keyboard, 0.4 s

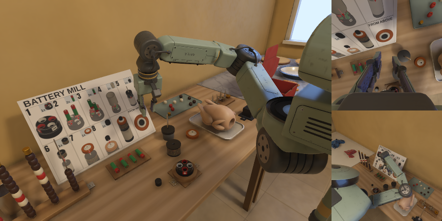R -87 343 610, -12 97 23, 90 1 43, 28. Base. Camera 510, -3 50 86, 100 5 0

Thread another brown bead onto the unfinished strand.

> d50 f27 w77 k3 e5 l1
